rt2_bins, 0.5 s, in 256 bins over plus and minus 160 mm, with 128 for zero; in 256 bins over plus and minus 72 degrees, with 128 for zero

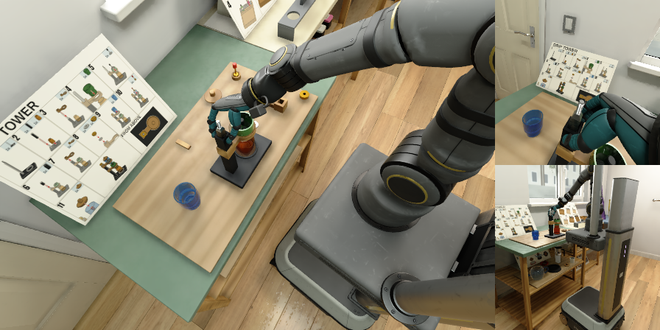R 421 129 964, -7 51 -86, 99 13 -1, 24, tips 12 20 105, 17 56 106, 3 56 105. Base. Camera 137 320 1486, 33 -29 -90, -77 -64 -8

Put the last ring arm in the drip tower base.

0 137 71 137 125 127 149 95 128 116 128 128 140 128 128 140 128 128 128 128
